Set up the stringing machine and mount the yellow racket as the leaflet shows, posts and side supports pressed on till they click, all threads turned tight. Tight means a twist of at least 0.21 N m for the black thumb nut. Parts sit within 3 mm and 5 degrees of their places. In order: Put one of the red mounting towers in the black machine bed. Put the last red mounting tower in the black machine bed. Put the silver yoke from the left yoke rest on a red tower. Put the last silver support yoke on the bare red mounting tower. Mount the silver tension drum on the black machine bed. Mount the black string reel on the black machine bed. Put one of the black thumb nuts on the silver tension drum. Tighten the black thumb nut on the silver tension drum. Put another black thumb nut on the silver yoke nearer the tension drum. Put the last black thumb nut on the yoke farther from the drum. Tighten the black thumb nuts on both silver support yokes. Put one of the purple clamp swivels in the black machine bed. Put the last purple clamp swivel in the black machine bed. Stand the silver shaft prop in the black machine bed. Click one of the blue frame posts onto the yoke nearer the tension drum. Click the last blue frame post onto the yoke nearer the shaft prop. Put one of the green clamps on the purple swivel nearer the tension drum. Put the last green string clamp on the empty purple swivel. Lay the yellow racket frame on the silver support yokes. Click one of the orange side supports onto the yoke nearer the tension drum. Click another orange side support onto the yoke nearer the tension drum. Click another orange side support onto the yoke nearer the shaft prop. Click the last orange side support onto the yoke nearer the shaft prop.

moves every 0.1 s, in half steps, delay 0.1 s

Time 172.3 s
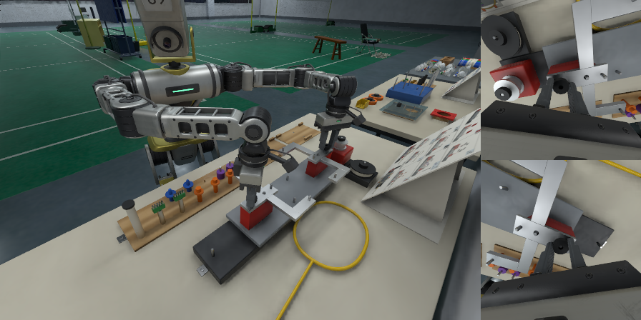C536 R508607348500600500472500404027e438557367 L578607413500600500402500481029e567565483

R500500498500600500500 L500500498500606502500
R500500498500600500500 L500500498500606500500
R500500498500600500500 L500500500498608500500
R500500498500600500500 L500500500500608500500
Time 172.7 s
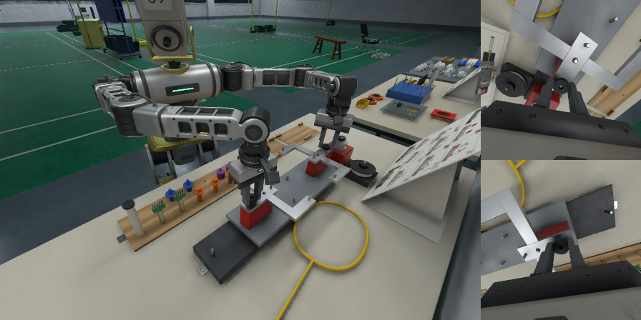C536 R508607348500600500413500451027e438557367 L578607413500600500419500559028e567565483

R500500498500602500500 L500500500500606500500
R500500498500602500500 L500500500500606500500e502494502
R500500498500600500500 L500500500500608500500
R500500498500600500500e502492502 L500500500500608500500
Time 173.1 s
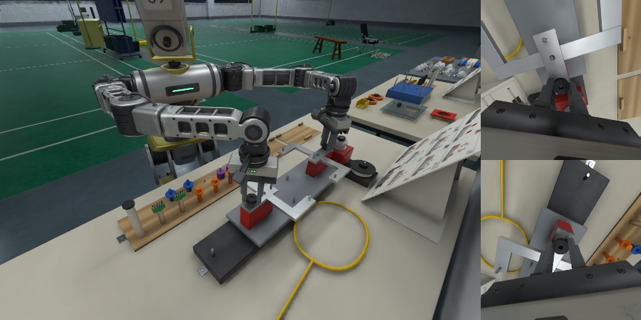C536 R508607348500600500406500535027e438556367 L578607413500600500499500600028e567564483

R500500498500600500500 L500500500500606500500
R500500498500600500500 L500500500500606500500
R500500498500602500500 L500500500500606500500
R500500498502602500500 L500500500500608500500e502494502
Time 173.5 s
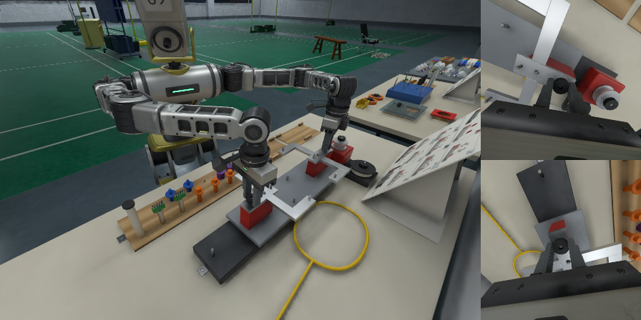C536 R508607348500600500449500586027e438555367 L578607413500600500565500576028e567565483

R500500498502578500500 L500500500500584500500
R500500500500536500500 L500500500500538500500
hold
hold
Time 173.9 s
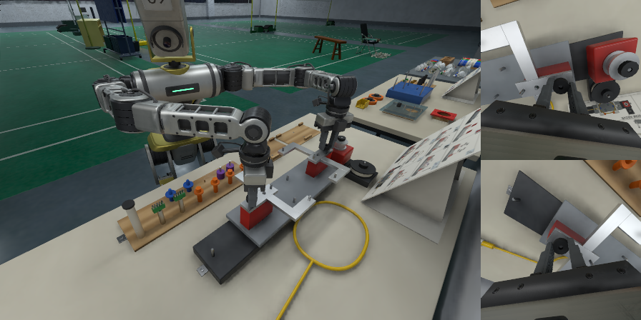C536 R508607348500600500501500600027e438554367 L578607413500600500596500528028e567564483

R500500500500500500513 L500500500500500500512
hold
hold
hold
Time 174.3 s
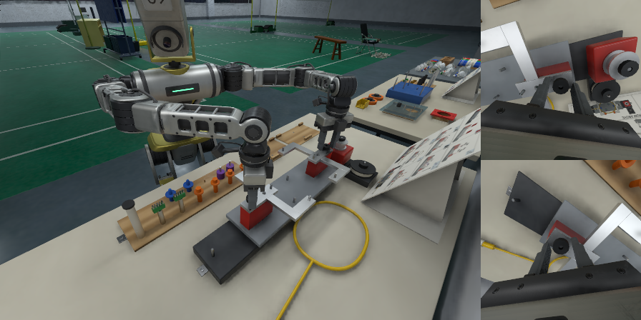C536 R508607348500600500501500600040e438554367 L578607413500600500596500528040e567564483

R500500500500492500500 L500500500500492500500
R500500500500456500500 L500500500500454500500
R500500500500420500500 L500500500500414500500
R500500500500404500500 L500500500500398500500
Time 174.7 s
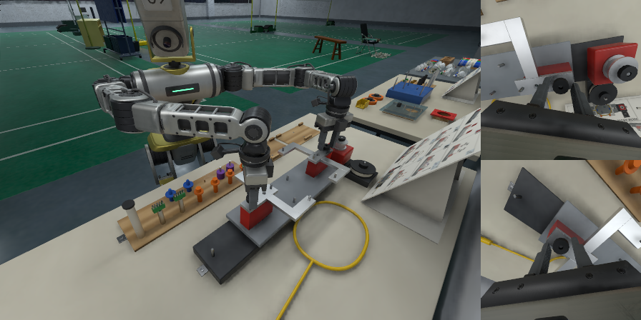C536 R508607348500600500487500599040e438554367 L578607413500600500591500542040e567564483

R500500500500400500500 L500500500500394500500
R500500500500400500500 L500500498500394500500
R500500500500400500500 L500500498500394500500
R500500500500398500500e500502502 L500500500500394500500e500494502
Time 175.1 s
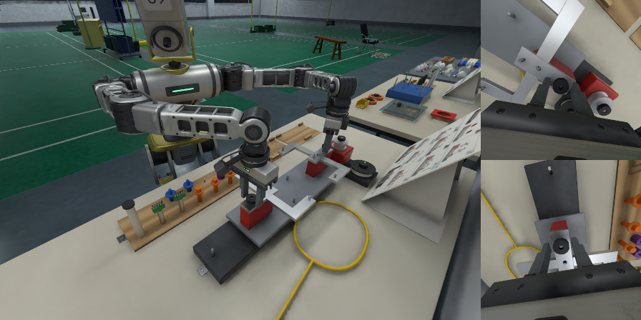C536 R508607348500600500417500555040e438555367 L578607413500600500523500597040e567565483

R500500500500398500500 L500500502500392500500
R500500500500400500500 L500500500500392500500
R500500500500400500500 L500500500500394500500
R500502500500400500500 L500500500500394500500
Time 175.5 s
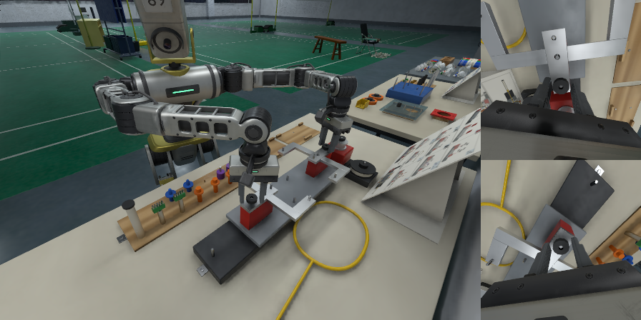C536 R508607348500600501400500491040e438556367 L578607413500600500453500588040e567564483

R500500500500400498500 L500500500500394500500
R500500500500400498500 L500500500500394500500
R500500500500400500500 L500500500500394500500
R500500500500398500500 L500500500500392500500e502496502
